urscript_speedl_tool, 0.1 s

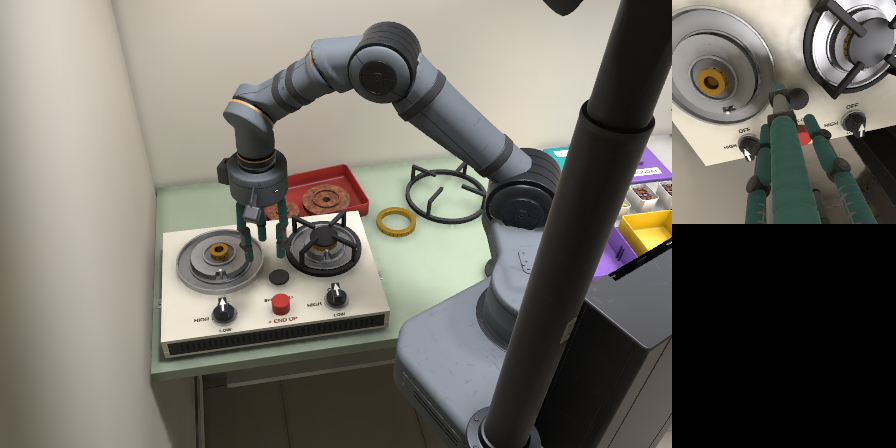R -128 847 872, -1 100 1, 76 0 65, 52. Base. Camera 987, 1 67 74, 100 -1 0

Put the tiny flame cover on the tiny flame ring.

speedl(in_tool([-0.076, 0.037, -0.003, 0.00, 0.00, 0.00]), a=5)
rq_move(152)
set_base([0.000, 0.000, 0.00])
